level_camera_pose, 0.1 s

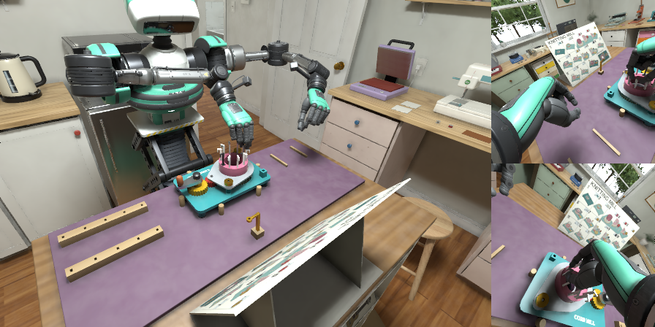R 13 410 691, 10 99 -10, 57 -14 -81, 3, tips 15 34 124, 16 60 125, 6 44 73, -10 39 65, -22 40 58. L 205 381 772, -37 88 -29, -21 23 95, 0, tips 16 -35 123, 17 -55 123, 6 -44 73, -10 -40 65, -21 -39 58. Base. Camera 558, 2 57 82, 100 -4 0
R503603423510599490557486419003t500500500i500500500m500500500r500500500l500500500 L551595443463588471479523595000t500500500i500500500m500500500r500500500l500500500 B500500500

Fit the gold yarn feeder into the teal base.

R503602423510599490557486419004m500500501r500501500l501499501 L551595443463588471479523595007t499505502i498492502m500500502r500500502l500500502
